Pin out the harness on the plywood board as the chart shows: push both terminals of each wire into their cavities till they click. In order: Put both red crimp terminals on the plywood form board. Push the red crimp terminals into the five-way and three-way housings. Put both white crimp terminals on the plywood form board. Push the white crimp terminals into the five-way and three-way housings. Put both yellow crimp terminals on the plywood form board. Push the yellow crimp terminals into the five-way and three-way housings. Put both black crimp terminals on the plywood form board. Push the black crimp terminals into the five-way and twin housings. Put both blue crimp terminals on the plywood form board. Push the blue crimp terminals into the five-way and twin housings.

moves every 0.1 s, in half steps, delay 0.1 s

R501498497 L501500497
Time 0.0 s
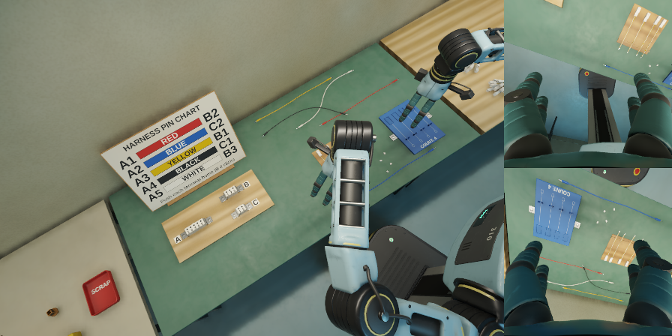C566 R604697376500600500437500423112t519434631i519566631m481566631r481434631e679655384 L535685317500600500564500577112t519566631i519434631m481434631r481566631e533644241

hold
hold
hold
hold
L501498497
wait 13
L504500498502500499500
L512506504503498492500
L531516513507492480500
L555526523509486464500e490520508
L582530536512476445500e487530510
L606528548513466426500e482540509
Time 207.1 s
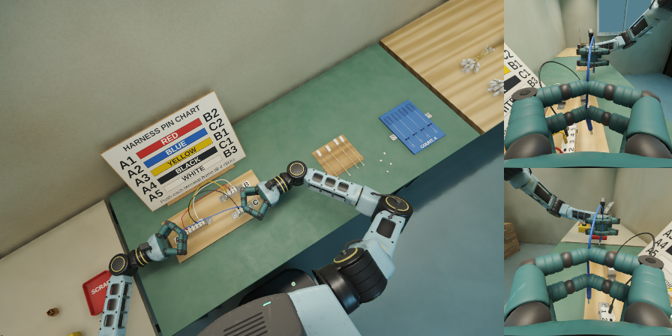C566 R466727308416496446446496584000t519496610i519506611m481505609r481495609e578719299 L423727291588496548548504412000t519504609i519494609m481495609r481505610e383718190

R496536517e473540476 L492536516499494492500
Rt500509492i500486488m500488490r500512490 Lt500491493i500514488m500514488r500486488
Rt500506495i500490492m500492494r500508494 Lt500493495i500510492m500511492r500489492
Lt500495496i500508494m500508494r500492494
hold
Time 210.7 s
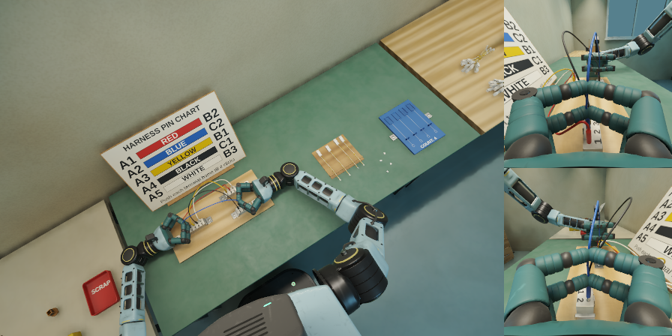C566 R459742316415492449449500586000t519496610i519506611m481505610r481495609e563731296 L419742302585491551552503415000t519504609i519494609m481495610r481505610e393729202

R502516499 L501516497
R500518500 L499518498
R500518500 L499518498
R501518502 L500518500
Li500515486r500485486
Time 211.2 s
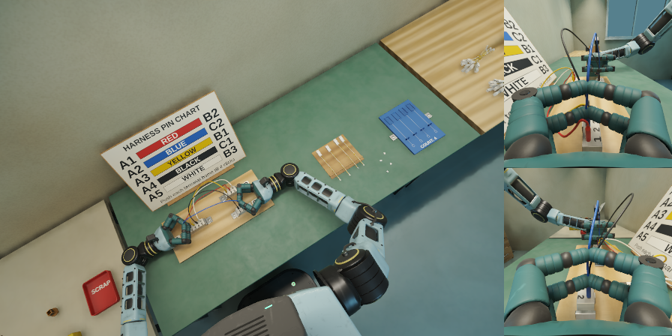C566 R460743316414492449449499586000t519496610i519506611m481505609r481496609e563731296 L419743302585491551552503415000t519504609i519494609m481495609r481505609e393729203

hold
L499510498
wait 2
R500504500 L499504498
R500500500 L500500500
R499496498 L500496500
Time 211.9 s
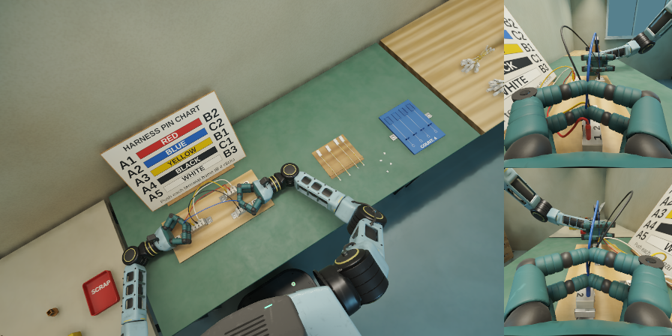C566 R460744317414492449449499586000t519496610i519506611m481505610r481495609e562731296 L419744302585492551552503415000t519504609i519494609m481495610r481505610e394729203

R499492498 L499492498
L499492498
hold
Rt500510491i500485486m500486487r500514488 Lt500492494i500512491m500512490r500488490
Rt500509493i500486488m500488489r500512490 L501496497i500513490m500512489r500487489
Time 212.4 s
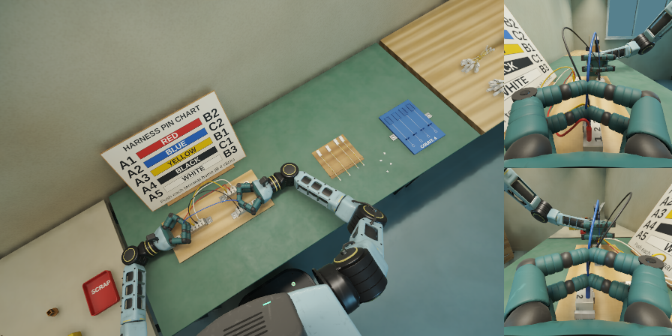C566 R459743317414492449449500586000t519496610i519506611m481505610r481495609e563731296 L419743302585492552552503415000t519504609i519494609m481495610r481505610e393729202

R501496497t500510492i500485487m500486488r500513489 Lt500491492i500514488m500514487r500486487
Rt500511491i500484485m500485486r500515487 Lt500490491i500516486m500515486r500484485
Ri500483485 L501498497500502500500t500490492i500515487r500485486
R502500499t500506493i500489489m500490490r500510491 L501500497t500495494i500510490m500509490r500490490
Rt500496497i500500495m500501496r500498497 Lt500504498i500499496m500498496r500501496
Rt500491499i500508498m500509499r500490500 Lt500509500i500491499m500490499r500509499
R504498498t500489500i500510499m500510499r500489500 L497500497t500511501i500490501m500490500r500510500
R518490508i500508501m500510500r500490501 L481490486t500509502i500491502m500491501r500510501
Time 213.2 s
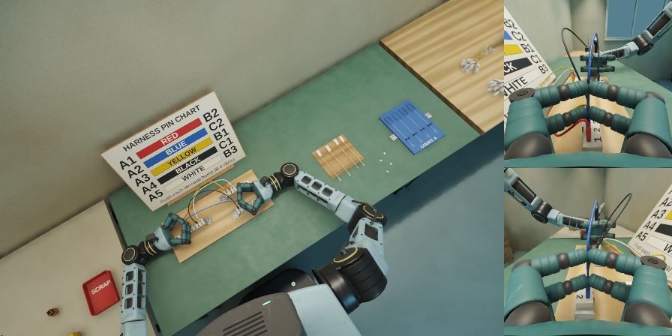C566 R459743317414492449449500586000t519492608i519508608m481508609r481492608e563731296 L419743302586491551551502414000t519508608i519492607m481491608r481508608e393729203

R538480519502500499500t500496501i500504501m500505500r500496500 L463480474499500503500t500504501i500496501m500496501r500505501e477482481
R559464528507500491500m500501500r500499500e548462517 L447464459493498509500r500501500
R572450529513500479500t500494500i500507500m500506500r500494500 L439450447487500521500t500505500i500494500m500494500r500506500
R581442523518500469500t500485506i500517506m500515506r500484506 L442442433480500530500t500515506i500484506m500484506r500515506
R583438512522498463500t500476517i500523519m500522519r500477519 L452438420476500538500t500523516i500477518m500478518r500522518
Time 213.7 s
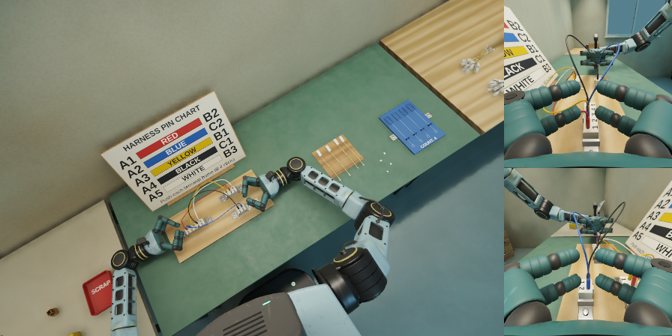C566 R467739321414497449449500586018t519483609i519517609m481517609r481483609e570727297 L412739297586496552552502414018t519517609i519483609m481483609r481517609e389725198

R587440497525498460500t500482518r500482518 L470440404475500540500t500518517i500482517
R594444481524498458500 L487444389474500541500
R598452464523500460500t500495505i500507505m500508505r500493505 L504454373475500538500t500505505i500493506m500493506r500508506
R598462454522500463500 L519462367477502533500r500505503
R581474450517498472500 L528474383481502527500
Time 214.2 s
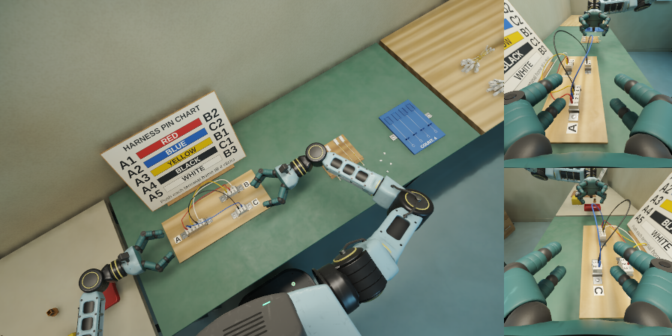C566 R484728321417527451449500586065t519459628i519540628m481540627r481460628e589705299 L405728279582527551553501415064t519541628i519460627m481460627r481540627e379705177

R560484456511496478500m500501501e523310497 L529484408486504519500
R535494470505496487500e504376498 L522494442489504511500
Re500440496
hold
hold
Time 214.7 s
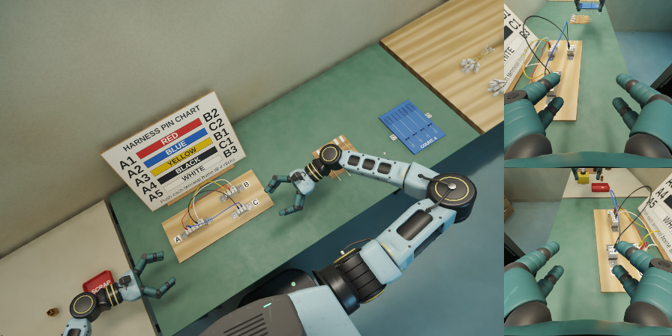C566 R495725314422542454449500586070t519457629i519543629m481543629r481457629e596673298 L409726262578542547552500415069t519543629i519457629m481457629r481543629e378677165

hold
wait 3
L499498498
L498498496
hold
hold
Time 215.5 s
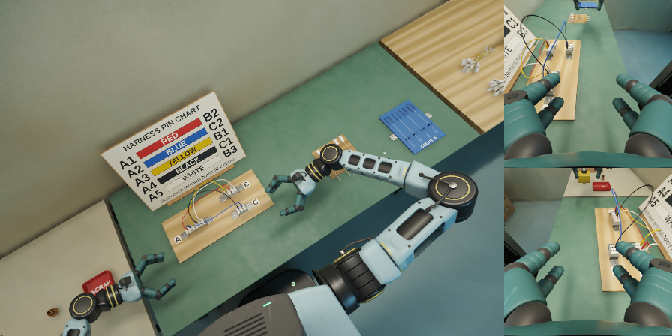C566 R496725314422542453449500586070t519457629i519543629m481543629r481457629e595672298 L410726262578542546551499414069t519543629i519457629m481457629r481543629e378677165

hold
hold
hold
hold
hold
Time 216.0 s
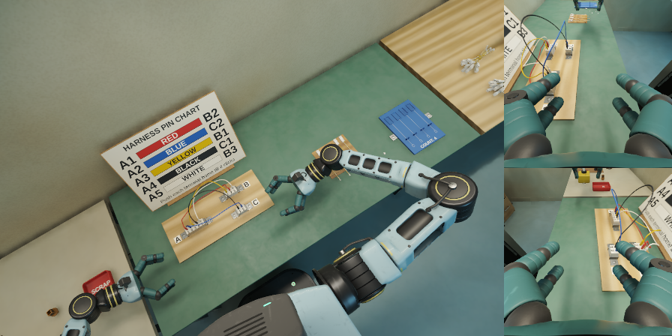C566 R496726314422542453449500586070t519457629i519543629m481543629r481457629e595672298 L409725262578542546551499414069t519543629i519457629m481457629r481543629e378676165

hold
hold
hold
hold
hold
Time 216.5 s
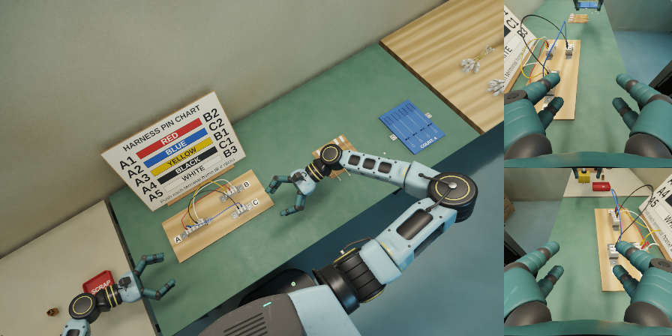C566 R496726314422542453449500586070t519457629i519543629m481543629r481457629e595672298 L409725262578542546551499414069t519543629i519457629m481457629r481543629e378676165

done
